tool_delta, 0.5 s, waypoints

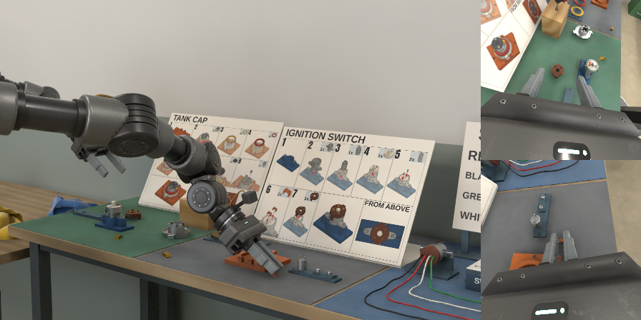R 74 471 1516, 69 64 -35, -45 -1 -89, 11. L -352 362 2049, 65 64 -41, -53 0 -85, 62. Base. Camera 491, 0 16 99, 100 -1 0

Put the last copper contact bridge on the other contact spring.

R515498473502500498489 L500500500 B500500500
